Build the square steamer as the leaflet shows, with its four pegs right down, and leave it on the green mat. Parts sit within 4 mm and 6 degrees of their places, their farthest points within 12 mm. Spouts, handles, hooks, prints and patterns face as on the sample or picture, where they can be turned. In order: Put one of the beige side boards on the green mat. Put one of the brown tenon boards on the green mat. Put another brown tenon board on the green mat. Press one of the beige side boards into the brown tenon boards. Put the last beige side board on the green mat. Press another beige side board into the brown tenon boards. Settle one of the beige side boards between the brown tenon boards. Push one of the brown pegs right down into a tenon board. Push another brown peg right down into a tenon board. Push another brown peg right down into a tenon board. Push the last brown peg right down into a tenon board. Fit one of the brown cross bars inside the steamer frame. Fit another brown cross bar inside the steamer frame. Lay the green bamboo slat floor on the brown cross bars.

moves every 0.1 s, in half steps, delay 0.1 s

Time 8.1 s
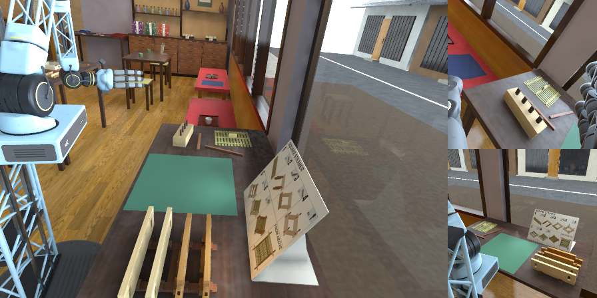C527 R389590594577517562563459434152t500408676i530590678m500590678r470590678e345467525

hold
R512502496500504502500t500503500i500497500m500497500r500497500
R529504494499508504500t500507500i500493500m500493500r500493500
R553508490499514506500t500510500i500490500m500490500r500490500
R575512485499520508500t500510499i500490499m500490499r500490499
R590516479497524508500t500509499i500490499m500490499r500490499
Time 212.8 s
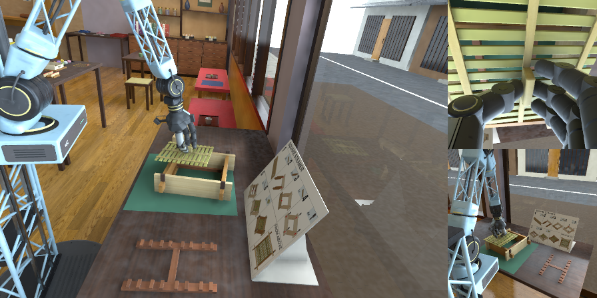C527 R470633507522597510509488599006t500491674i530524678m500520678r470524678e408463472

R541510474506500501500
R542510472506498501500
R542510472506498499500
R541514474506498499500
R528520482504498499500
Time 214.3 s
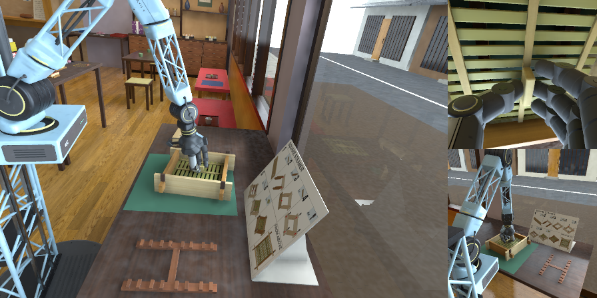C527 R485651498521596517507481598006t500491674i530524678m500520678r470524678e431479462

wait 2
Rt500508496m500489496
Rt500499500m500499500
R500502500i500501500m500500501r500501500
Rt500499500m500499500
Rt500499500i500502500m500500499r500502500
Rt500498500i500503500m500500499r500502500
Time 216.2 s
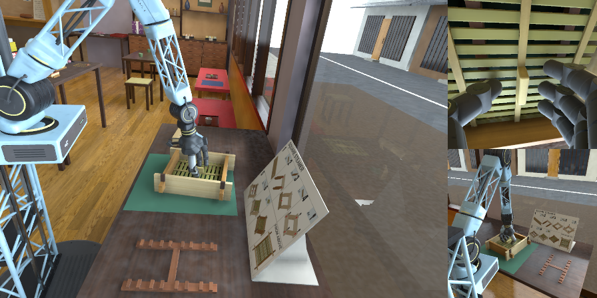C527 R485651499522596516507482598046t500461674i530534678m500531678r470533678e431478463

Rt500494504i500497500
R500500498t500495504
R500486498t500496503
R500464498t500497502
R500440498t500505499
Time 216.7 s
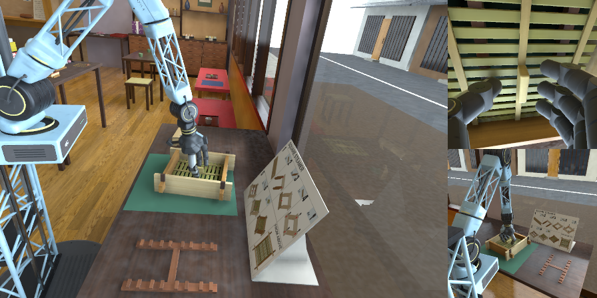C527 R485649498521596516507482598049t500458678i530531678m500530678r470531678e428476460

R498426500t500508498
R500422500t500508498
R500422500
R500422500
R500424500
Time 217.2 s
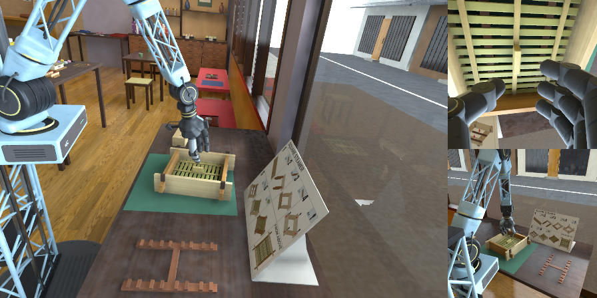C527 R484631498522596516507482598042t500466676i530531678m500530678r470531678e416467452

R502428500
R502442500
R500458500
R500476500
R500490500
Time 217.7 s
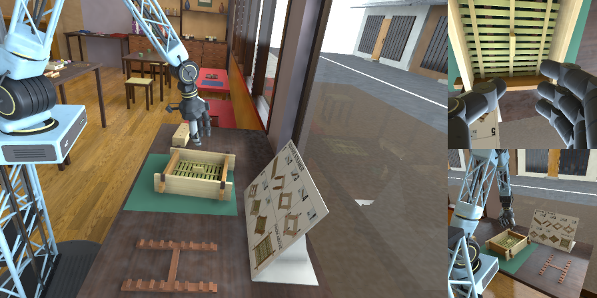C527 R485613498522596516507482598041t500467676i530530678m500530678r470531678e403460447

R500498500
hold
hold
R492516497
R481534493
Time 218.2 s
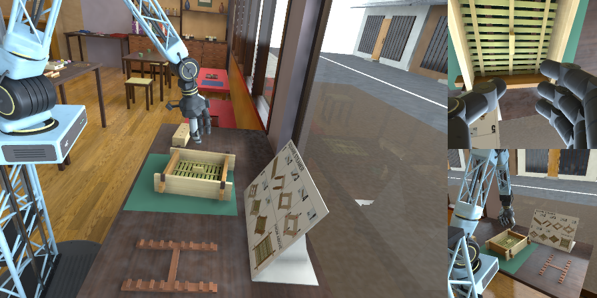C527 R484612498522596517507482598041t500467676i530531678m500530678r470531678e403460446

R470554488
R464566485
R459574482
R457578482
R464572485
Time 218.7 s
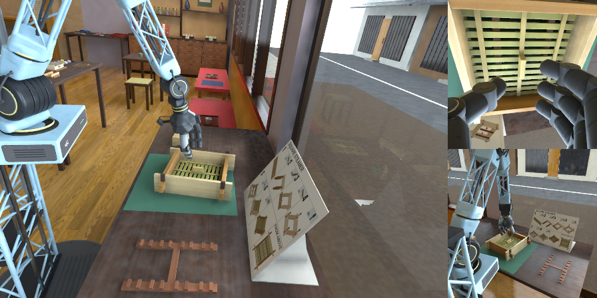C527 R475629494521596517507481598041t500467676i530530678m500530678r470531678e409463449

R472566490
R483560494
R488556498
R490542499
R486526500
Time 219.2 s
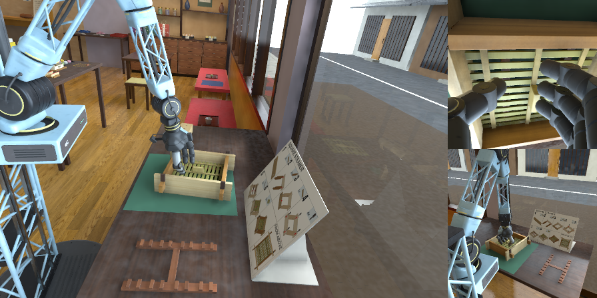C527 R469647492521596517507481598041t500467676i530530678m500530678r470531678e422471460

R482510503
R480502503
R478500501
R478500501
R478500501
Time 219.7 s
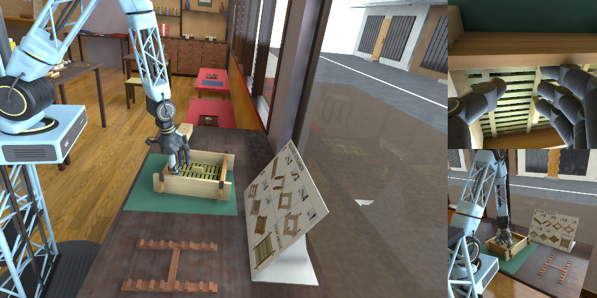C527 R465648493522596517507481598041t500467676i530531678m500530678r470531678e421471464

R478500503i500500501
R486500502
hold
hold
R509500509
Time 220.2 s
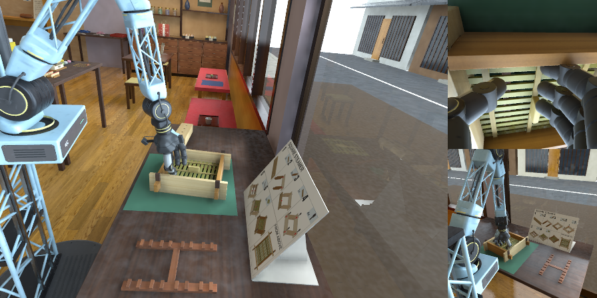C527 R461648493521596517507481598041t500467676i530531679m500530678r470531678e420470466

R521498521
R528498539
R527502547
R539506533
R552508513
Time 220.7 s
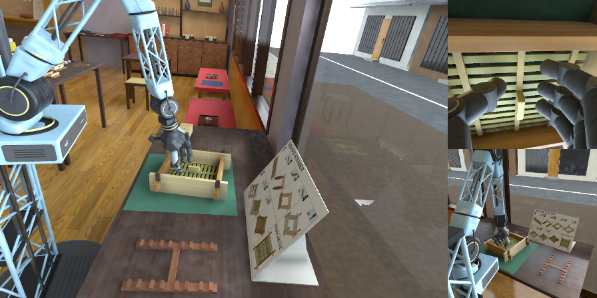C527 R469649502521596516507482598041t500467676i530531679m500530678r470531678e422473471

R559508500
R552508499
R535506501
R519502505
R507500509
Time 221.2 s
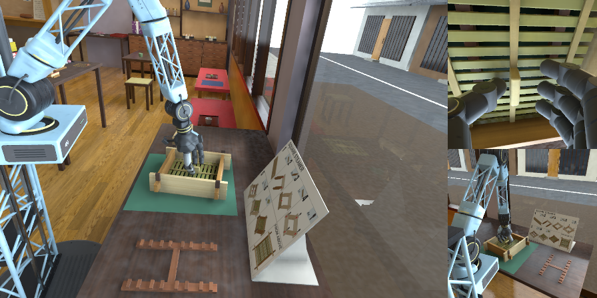C527 R480651502521596517507482598041t500467676i530531679m500530678r470531678e428477467

R504500512
hold
hold
hold
R499494492
R498488484
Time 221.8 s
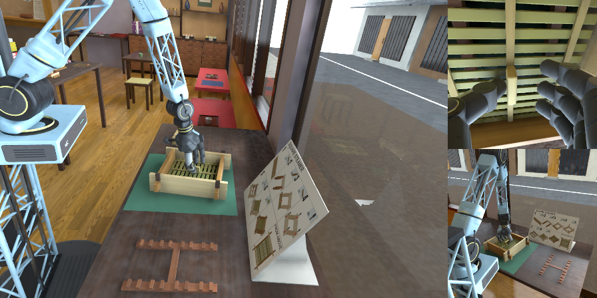C527 R480651504521596517507482598041t500467676i530531679m500530678r470531678e428477468

R498470484
R499454494
R500434500
R500420500
R500408500
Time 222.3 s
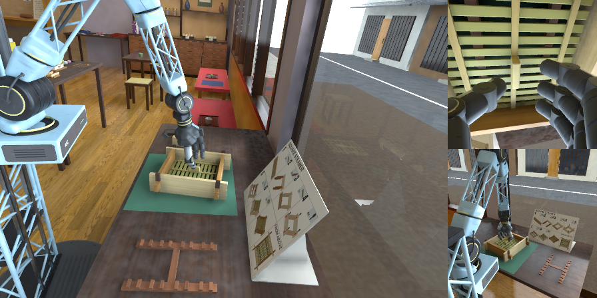C527 R480638501522596517507482598041t500467676i530531679m500530678r470531678e418469459

R500404500
R500406500
R500414500
R500434500
R500454502
